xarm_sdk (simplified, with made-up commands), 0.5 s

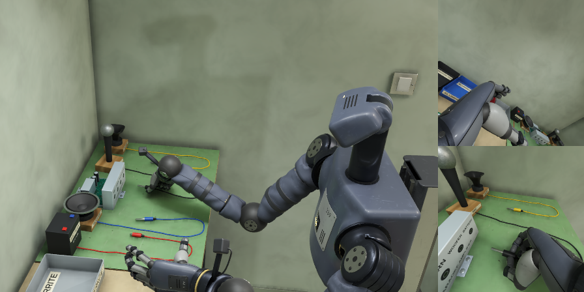R 599 -481 11, 48 -4 -88, -31 -94 -12, 2, tips 18 34 106, 18 58 107, 6 44 69, -10 40 62, -21 40 56. L 525 189 352, 27 -95 -18, -96 -28 0, 96, tips 15 12 123, 21 -106 124, 4 -106 125, -13 -107 122, -28 -104 102. Base. Camera 461 1052 1128, -5 -85 -52, -100 3 5
right.set_servo_cartesian([599.5, -481.1, 11.2, -172.1, -27.8, -21.8])
right.set_gripper_position(16)
right.move_thumb(17.9, 34.1, 105.6)
right.move_index(18.4, 58.1, 107.0)
right.move_middle(6.5, 43.6, 69.4)
right.move_ring(-9.9, 40.5, 61.8)
right.move_little(-20.9, 39.6, 55.9)
left.set_servo_cartesian([524.9, 189.1, 352.0, 179.3, -79.9, -73.1])
left.set_gripper_position(850)
left.move_thumb(15.0, 12.0, 123.1)
left.move_index(21.1, -105.6, 124.2)
left.move_middle(4.0, -106.2, 125.3)
left.move_ring(-12.6, -106.9, 121.5)
left.move_little(-28.2, -104.4, 102.2)
base.move(0.0, 0.0, 0.0)

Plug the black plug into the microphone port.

right.set_servo_cartesian([611.3, -404.0, 36.1, -179.5, -27.7, -10.2])
right.set_gripper_position(0)
right.move_thumb(17.8, 38.1, 103.7)
right.move_index(19.4, 53.1, 106.2)
right.move_middle(6.5, 43.7, 63.6)
right.move_ring(-9.8, 41.5, 57.2)
right.move_little(-20.8, 40.1, 52.5)
left.set_servo_cartesian([524.9, 189.6, 351.9, 179.4, -79.9, -73.1])
base.move(-0.1, 0.0, 0.0)
